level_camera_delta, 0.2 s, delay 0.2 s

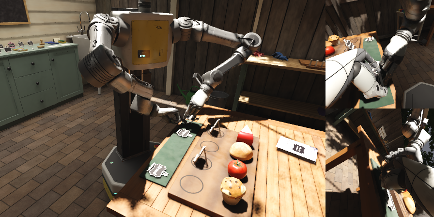R 98 538 876, 52 83 -18, 77 -37 52, 0, tips 27 85 103, 30 114 134, 5 43 70, -11 40 64. L 142 478 914, -39 91 15, 32 -1 95, 29, tips 13 -16 134, 16 -75 135, 7 -48 69, -11 -46 60. Base. Camera 1286, 2 44 90, 100 -4 0

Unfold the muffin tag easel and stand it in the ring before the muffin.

R490481499t500501500i501504497m500500499r500500500 L497472478497501493485t501490499i501508498m500500501r500500500 B500500500
